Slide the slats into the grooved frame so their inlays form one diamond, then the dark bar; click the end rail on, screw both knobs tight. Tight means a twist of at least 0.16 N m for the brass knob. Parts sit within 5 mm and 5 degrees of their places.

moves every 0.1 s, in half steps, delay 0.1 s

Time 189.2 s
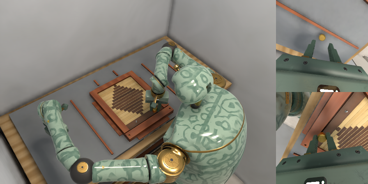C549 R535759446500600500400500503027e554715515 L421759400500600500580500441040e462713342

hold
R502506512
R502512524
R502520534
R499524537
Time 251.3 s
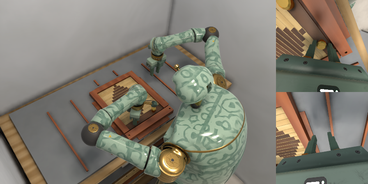C549 R537760514500600500578500562035e608698529 L511769434501600500491500400035e467709377

L502498499500386500500
L500498497500386500500
L499498498500386500500e510458500
L500498500500388500500
L502500499500388500500
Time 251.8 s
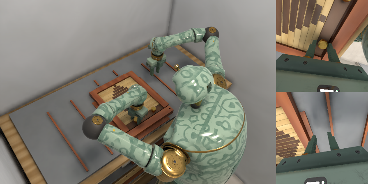C549 R537760514500600500578500562035e608698529 L510769434501600500581499442035e469697377

L502498499500388500500
L502498499499386498500
L500498500499386498500
L500500500500388500500
L499498498500388500500
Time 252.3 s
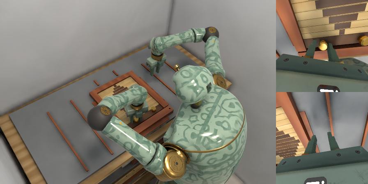C549 R537760514500600500578500562035e609698529 L511769434502600500591499541035e475684379

L499498498500386500500
L500498500500386500500
L502500499500388500500
L502498499500388500500
L500498500500416500484
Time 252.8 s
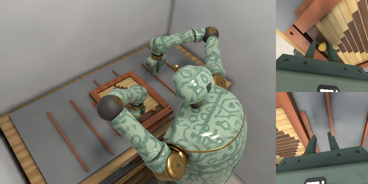C549 R537760514500600500578500562035e608698529 L511769434501600500521500598035e484672382

hold
L500500497500522500500
L500500497500576500500
L502500499500604500500
L500500500500612500500
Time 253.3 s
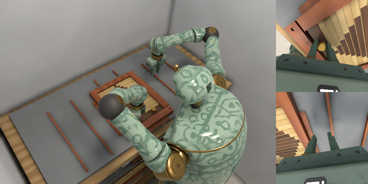C549 R537760514500600500578500562035e609698529 L511769434501600500518500598027e486671382

L500500500500614500500
L499500498501616502500
L500500497501616502500
L499500496500614500500
L496500495500614500500
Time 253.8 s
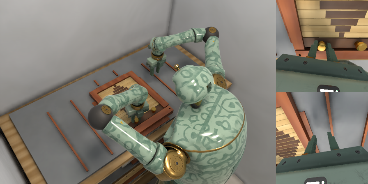C549 R538760514500600500578500562035e609698529 L511769435501600501594499534027e475683379

L496500495500614500500
L495500494500614500500
L493500495500614503500
L493500495500614503500
L492500496500614503500
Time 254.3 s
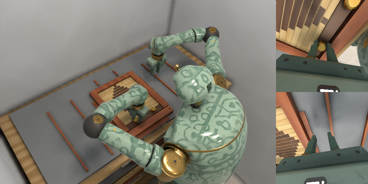C549 R538760514500600500578500562035e609698529 L512769435502600501576499435027e470696378

L492500496500614503500
L490500498501612502500
L490500498503614503500
L490500498503614503500
R499500498 L492500499503614503500
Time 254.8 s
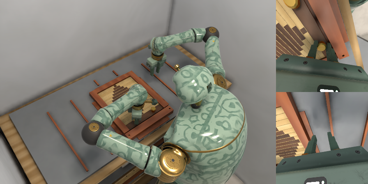C549 R538760514500600500578500562035e609698529 L512769434503600500493500400027e467708377

L490500500503614503500e496552498
L493500501504614502500e499554498
L494500502503612500500
L494500502503612500500
L497500503503614500500
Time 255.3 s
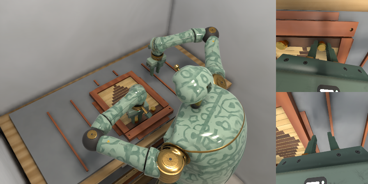C549 R537760514500600500578500562035e608698529 L511769434502600499406502465027e466720378

L498500501504614502500e508550504
L500498503504614502500
L500498503501614502500
L501498502501614502500e513546510
L501498502501588502500
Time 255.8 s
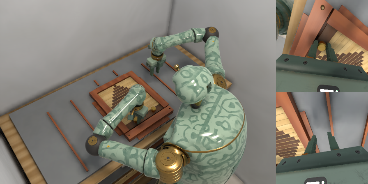C549 R537760514500600500578500562035e608698529 L510769434502600500423501563027e468732378

L501500502500544500500
hold
L503498500500502500500
hold
L503498500500496500510
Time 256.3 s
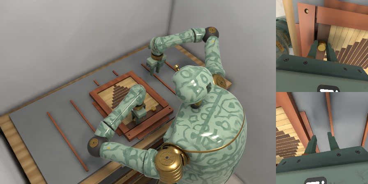C549 R537760514500600500578500562035e608698529 L510769434501600500445501584027e470737379

L502498499500490500508
L500500500500464500500
L499500498500426500500
L499498498500398500500e489462493
L502498499500388500500
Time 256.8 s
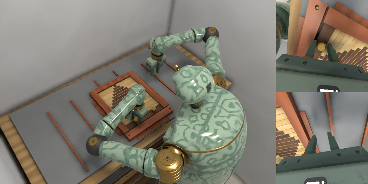C549 R537760514500600500578500562035e609698529 L510769434501600500418501557035e469733379

L502498499500386500500
L502498499500386500500e493456495
L500498500500388500500
L500500500499388498500
L500500500499386498500
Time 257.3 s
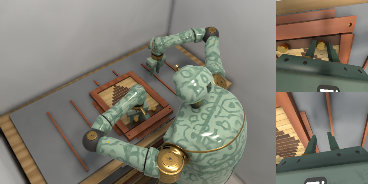C549 R537760514500600500578500562035e608698529 L510769434501600500409501458035e467722377

L500498500500386500500
L500498500500386500500e502458499
L502498499500388500500
L502498499500388500500
L502498499499386498500
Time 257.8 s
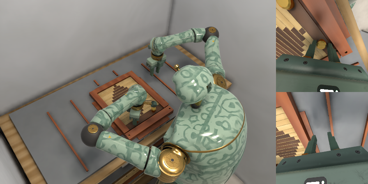C549 R537760514500600500578500562035e608698529 L510769434501600501480501402035e467709377

L502498499499386498500
L499498498500388500500
L499498498500388500500
L500500500499386498500
L502500499499386498500
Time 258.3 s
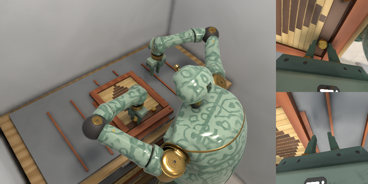C549 R537760514500600500578500562035e608698529 L510769434501600501575500433035e469697377

L502498499500388500500
L500498500500388500500
L500498500500386500500
L499498498500386500500
L499498498500388500500
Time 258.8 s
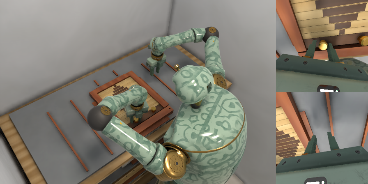C549 R537760514500600500578500562035e608698529 L511769434501600500595499531035e475684379

L500500500500388500500
L500500500500388500500
L500498500500388500500
L502498499500386500500
L500498497502414499484
